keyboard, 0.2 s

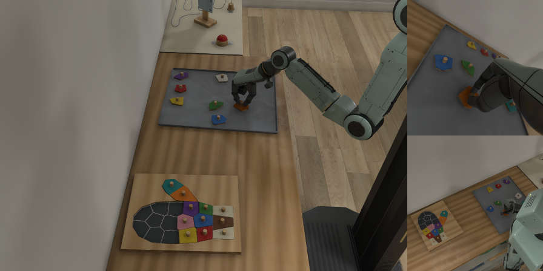R 159 1015 1238, -2 100 1, -90 -3 44, 0, tips 20 41 149, 22 69 150, 8 52 86, -13 49 76. Base. Camera 1046, 1 70 72, 100 -1 0

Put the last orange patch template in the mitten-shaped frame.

> r9 s1 x1
